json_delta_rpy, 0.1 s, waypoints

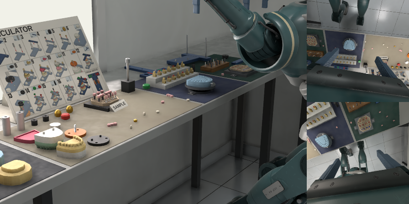R 327 -136 290, 0 0 -100, 0 -100 0, 110. L 313 164 315, 0 0 -100, 0 100 0, 110. Base. Camera -764 1508 553, 67 -67 -31, -71 -70 0

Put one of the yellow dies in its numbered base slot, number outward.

{"right": {"position": {"x": -1.2, "y": 0.5, "z": 0.6}, "rotation": {"roll": 0.0, "pitch": -0.1, "yaw": 0.0}}, "left": {"position": {"x": -1.2, "y": 0.5, "z": 0.4}, "rotation": {"roll": 0.0, "pitch": -0.1, "yaw": 0.0}}, "base": {"forward": 39.3, "left": -28.6, "turn_left": -0.4}}
